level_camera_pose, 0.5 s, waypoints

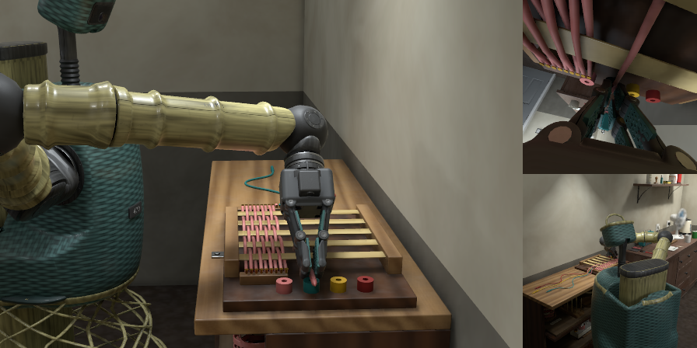R 74 374 899, 4 71 -70, 100 0 5, 8. Base. Camera 432, 0 26 97, 100 0 0
R519594475504571430600500505008 B500500500

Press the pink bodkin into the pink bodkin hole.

R517589473503587451600500505000
